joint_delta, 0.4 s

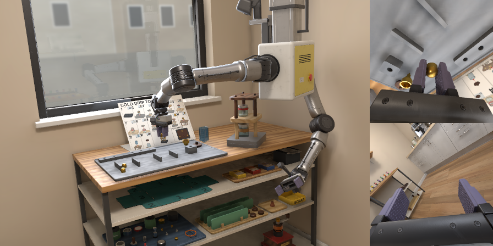R joints -28 -6 -57 57 -60 44 -130, -98 238 682, -7 100 5, 85 8 -52, 94. L joints 91 63 -114 97 87 -67 -49, 501 417 921, 0 1 -100, 99 12 0, 21. Torso joints 452. Base. Camera -706 1717 1344, 62 -76 -21, -78 -62 -6

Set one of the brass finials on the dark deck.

R498503498509498496505500 L559485498658491452661479 T498
